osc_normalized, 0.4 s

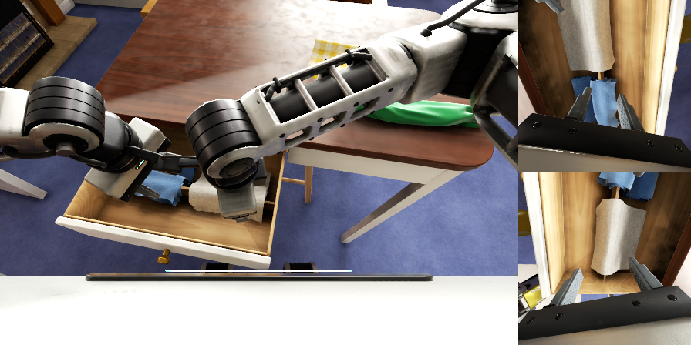R 273 37 792, 15 1 -99, 97 18 15, 80. L 298 182 792, 13 -7 -99, -85 50 -15, 45. Base. Head 0 62. Camera 104 0 1186, 47 0 -88, 0 -100 0

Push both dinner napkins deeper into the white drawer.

[0.132, 0.049, -0.023, -0.145, -0.022, 0.696, -0.46, 0.162, 0.200, -0.023, 0.133, -0.077, -0.698, -0.46, 0.000, 0.000, 0.000, 0.000, 0.000]
